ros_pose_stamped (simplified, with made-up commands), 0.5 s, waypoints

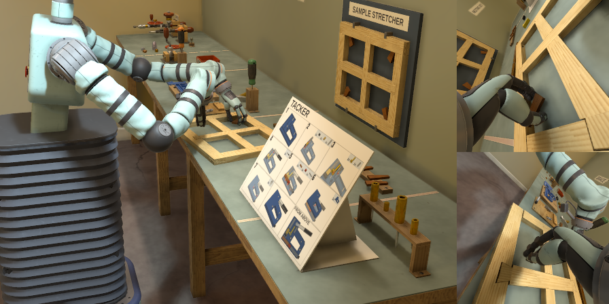R 478 -34 60, 0 0 -100, 26 96 0, 0, tips 10 40 104, 20 41 104, 2 42 106. L 644 86 16, 16 8 -98, -49 87 0, 35, tips 13 -17 104, 18 -62 106, 3 -66 106. Base. Camera 36 -1810 693, 27 89 -37, 96 -29 0
right_pose: {position: {x: 0.4785, y: -0.0343, z: 0.0604}, orientation: {x: 0.134, y: 0.991, z: 0.000, w: 0.001}}
right_gripper: {position: 0.0000}
right_thumb: {thumb_x: 0.0104, thumb_y: 0.0402, thumb_z: 0.1037}
right_index: {index_x: 0.0198, index_y: 0.0412, index_z: 0.1039}
right_middle: {middle_x: 0.0016, middle_y: 0.0421, middle_z: 0.1060}
left_pose: {position: {x: 0.6443, y: 0.0859, z: 0.0156}, orientation: {x: -0.253, y: 0.963, z: 0.021, w: 0.087}}
left_gripper: {position: 0.0352}
left_thumb: {thumb_x: 0.0128, thumb_y: -0.0166, thumb_z: 0.1045}
left_index: {index_x: 0.0177, index_y: -0.0624, index_z: 0.1057}
left_middle: {middle_x: 0.0031, middle_y: -0.0665, middle_z: 0.1056}
base: {forward: 0.0000, left: 0.0000, turn_left: 0.000}

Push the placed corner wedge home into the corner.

right_pose: {position: {x: 0.4783, y: -0.0342, z: 0.0606}, orientation: {x: 0.134, y: 0.991, z: 0.000, w: 0.001}}
right_thumb: {thumb_x: 0.0100, thumb_y: 0.0376, thumb_z: 0.1041}
right_index: {index_x: 0.0194, index_y: 0.0406, index_z: 0.1036}
right_middle: {middle_x: 0.0016, middle_y: 0.0421, middle_z: 0.1069}
left_pose: {position: {x: 0.6392, y: 0.0833, z: 0.0219}, orientation: {x: -0.253, y: 0.963, z: 0.021, w: 0.087}}
left_gripper: {position: 0.0330}
left_thumb: {thumb_x: 0.0125, thumb_y: -0.0164, thumb_z: 0.1045}
left_index: {index_x: 0.0177, index_y: -0.0612, index_z: 0.1047}
left_middle: {middle_x: 0.0031, middle_y: -0.0634, middle_z: 0.1056}
